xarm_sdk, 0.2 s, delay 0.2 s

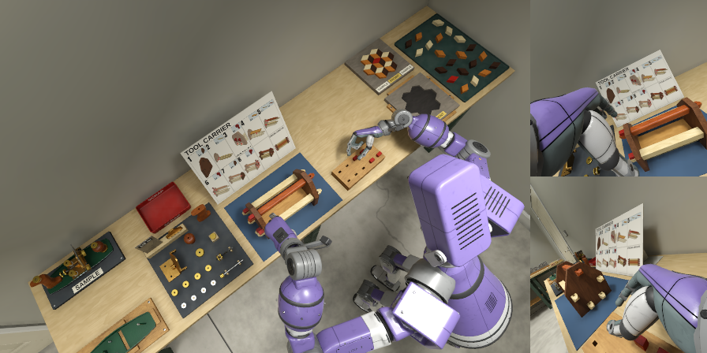R 483 -227 106, -15 83 -53, 97 22 7, 15, tips 15 26 124, 15 68 126, 6 44 74, -10 40 66. L 500 220 324, 12 -17 -98, -97 18 -15, 60, tips 15 4 124, 15 -98 125, 6 -43 74, -10 -40 66. Base. Camera 342 384 1349, 28 -24 -93, -79 -61 -8
right.set_servo_cartesian([483.4, -226.6, 106.3, 172.6, -57.5, 108.8])
right.set_gripper_position(133)
right.move_thumb(15.1, 25.6, 124.1)
right.move_index(15.4, 67.7, 125.5)
right.move_middle(6.1, 43.5, 74.3)
right.move_ring(-10.1, 40.1, 66.1)
left.set_servo_cartesian([500.2, 219.6, 323.9, -171.3, -8.6, -101.8])
left.set_gripper_position(527)
left.move_thumb(15.2, 3.7, 124.2)
left.move_index(15.3, -98.1, 125.3)
left.move_middle(6.1, -43.5, 74.3)
left.move_ring(-9.9, -40.1, 66.4)
base.move(0.0, 0.0, 0.0)

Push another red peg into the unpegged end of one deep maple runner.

right.set_servo_cartesian([472.4, -279.3, 95.4, 178.3, -57.4, 91.0])
right.set_gripper_position(135)
right.move_thumb(15.3, 24.8, 125.0)
right.move_index(15.2, 68.1, 125.6)
right.move_ring(-10.1, 40.1, 66.2)
left.set_servo_cartesian([500.3, 219.5, 323.3, -171.4, -8.5, -101.7])
left.move_thumb(15.6, 3.7, 124.0)
left.move_middle(6.1, -43.5, 74.4)
left.move_ring(-9.9, -40.1, 66.5)
